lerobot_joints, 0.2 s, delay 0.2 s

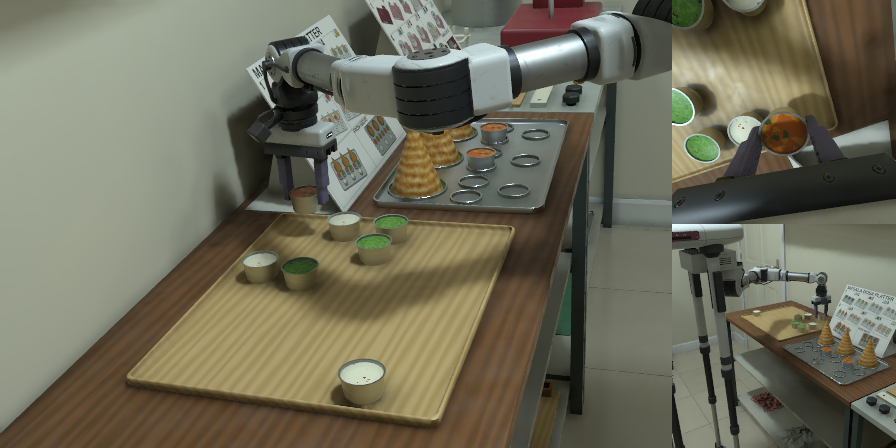R joints -44 88 93 89 93 87 -125, 803 -4 79, 0 0 -100, 99 -17 0, 54. Torso joints 641. Base. Camera 267 1252 631, 33 -85 -41, -94 -32 -10
{"j1.pos": -44.1, "j2.pos": 87.6, "j3.pos": 93.2, "j4.pos": 89.0, "j5.pos": 92.7, "j6.pos": 86.8, "j7.pos": -125.3, "grip.pos": 49, "t1.pos": 640.8, "forward.pos": 0.0, "left.pos": 0.0, "turn_left.pos": 0.0}

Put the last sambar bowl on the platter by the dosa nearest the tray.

{"j1.pos": -48.7, "j2.pos": 87.9, "j3.pos": 92.6, "j4.pos": 98.0, "j5.pos": 92.7, "j6.pos": 87.7, "j7.pos": -124.8, "grip.pos": 47, "t1.pos": 638.2, "forward.pos": -0.1, "left.pos": 0.1, "turn_left.pos": 0.0}
